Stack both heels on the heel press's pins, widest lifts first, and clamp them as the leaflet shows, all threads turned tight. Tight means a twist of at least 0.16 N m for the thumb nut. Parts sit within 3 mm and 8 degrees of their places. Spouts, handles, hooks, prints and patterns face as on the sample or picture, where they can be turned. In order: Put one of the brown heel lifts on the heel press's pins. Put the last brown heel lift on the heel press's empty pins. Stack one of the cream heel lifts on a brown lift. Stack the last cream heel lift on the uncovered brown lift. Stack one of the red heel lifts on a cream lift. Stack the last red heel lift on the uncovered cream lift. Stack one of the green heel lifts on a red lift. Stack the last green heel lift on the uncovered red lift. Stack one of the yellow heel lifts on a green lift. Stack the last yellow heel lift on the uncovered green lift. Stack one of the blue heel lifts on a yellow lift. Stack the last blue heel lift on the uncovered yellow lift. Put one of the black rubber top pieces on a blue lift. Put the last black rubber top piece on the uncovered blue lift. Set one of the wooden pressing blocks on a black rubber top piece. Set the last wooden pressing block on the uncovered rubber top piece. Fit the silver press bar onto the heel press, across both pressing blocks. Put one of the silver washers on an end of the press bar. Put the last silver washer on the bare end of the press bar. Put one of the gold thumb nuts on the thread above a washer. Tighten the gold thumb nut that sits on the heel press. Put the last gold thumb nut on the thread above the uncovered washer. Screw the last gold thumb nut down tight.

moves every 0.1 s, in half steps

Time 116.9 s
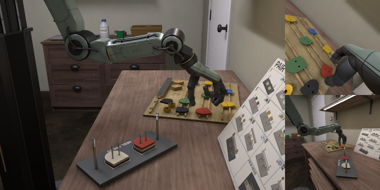C521 R559599485500600500600500510065t519514649i531598650m509598650r487548579e447548502

hold
hold
R500500500
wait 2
R500502500500504500500
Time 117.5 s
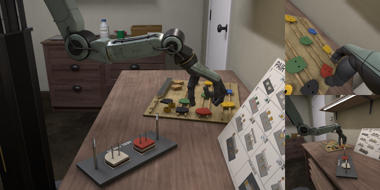C521 R559600485500600500600500509065t519514649i531598650m509598650r487548579e447548502

R500504500500508500500
R499506502500510500500
R497508500500512500500
R497510500500512500500
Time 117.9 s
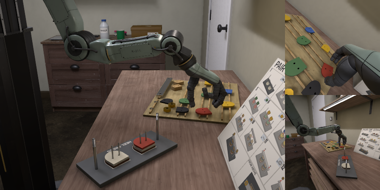C521 R559601485500600500600500501065t519514649i531598650m509598650r487548579e446549503

R497512500500512500500
R499520502500508500500
R500524500
R500524500
